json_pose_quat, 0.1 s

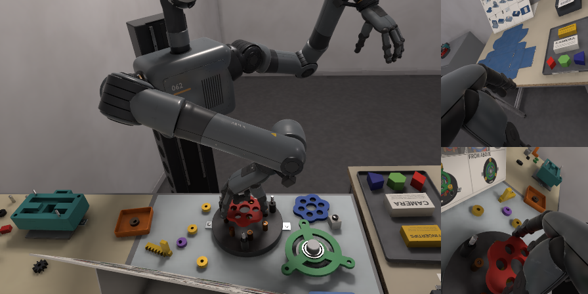R 487 -94 78, 5 -3 -100, -62 -79 -1, 52, tips 11 3 124, 29 103 124, 6 40 64, -17 100 122. L 370 504 281, 0 0 -100, -100 0 0, 96, tips 17 13 122, 29 -106 123, 6 -107 125, -18 -107 121. Base. Camera 935 -371 663, -72 37 -58, 53 84 -12
{"right": {"position": [0.487, -0.094, 0.078], "rotation": [0.004, 0.945, -0.326, 0.028], "gripper": 0.052, "thumb": [0.011, 0.003, 0.124], "index": [0.029, 0.103, 0.124], "middle": [0.006, 0.040, 0.064], "ring": [-0.017, 0.100, 0.122]}, "left": {"position": [0.370, 0.504, 0.281], "rotation": [0.000, 0.707, -0.707, 0.000], "gripper": 0.096, "thumb": [0.017, 0.013, 0.122], "index": [0.029, -0.106, 0.123], "middle": [0.006, -0.107, 0.125], "ring": [-0.018, -0.107, 0.121]}, "base": [0.000, 0.000, 0.000]}

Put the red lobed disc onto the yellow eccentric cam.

{"right": {"position": [0.486, -0.095, 0.067], "rotation": [0.008, 0.953, -0.301, 0.027], "gripper": 0.037, "thumb": [0.011, 0.021, 0.125], "index": [0.028, 0.095, 0.126], "middle": [0.006, 0.040, 0.065], "ring": [-0.016, 0.090, 0.123]}, "left": {"position": [0.370, 0.504, 0.280]}}
